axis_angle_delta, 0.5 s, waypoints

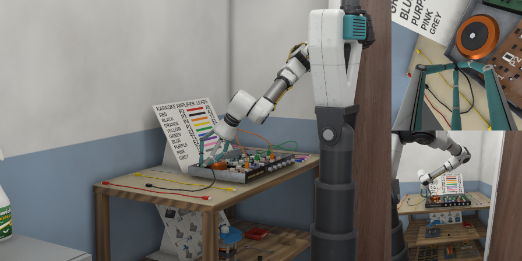R 567 -140 899, 56 0 -83, -83 -1 -56, 10, tips 0 -11 197, 11 3 198, -12 4 199. Base. Camera -606 1649 1345, 55 -82 -15, -83 -56 0

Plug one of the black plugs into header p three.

position: 0.0 -0.1 -0.6; rotation: 0.10 -0.98 0.20 3.0; gripper: 0.0; thumb: 0.0 -0.3 0.1; index: -0.7 0.1 -0.2; middle: 0.7 0.1 -0.2
